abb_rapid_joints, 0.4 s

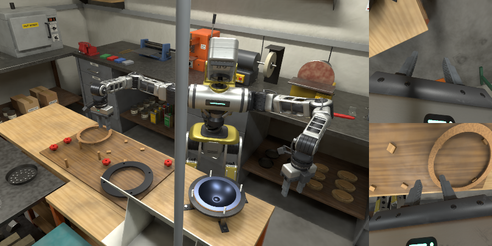R joints 93 123 -82 108 -87 101 5, 173 -572 95, 0 1 -100, -33 -94 -1, 40. L joints 113 45 -113 78 -73 87 -125, 520 299 119, 0 0 -100, -44 90 0, 56. Torso joints 380. Base. Camera 1289 -15 823, -86 -11 -51, -14 99 3
T_ROB_R: MoveAbsJ [92.6,123.1,-81.5,108.2,-87.4,100.7,4.5], vmax, fine, tool0;
T_ROB_R: g_MoveTo 40.2;
T_ROB_L: MoveAbsJ [112.9,45.5,-112.7,77.7,-73.3,87.5,-125.1], vmax, fine, tool0;
T_ROB_L: g_MoveTo 55.8;
Set_torso [380.4];
Set_base [0.0,0.0,0.0];

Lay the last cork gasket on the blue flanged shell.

T_ROB_R: MoveAbsJ [92.3,123.7,-83.5,108.6,-88.4,98.3,4.7], vmax, fine, tool0;
T_ROB_L: MoveAbsJ [113.0,45.5,-112.6,77.7,-73.3,87.6,-125.1], vmax, fine, tool0;
Set_torso [379.4];
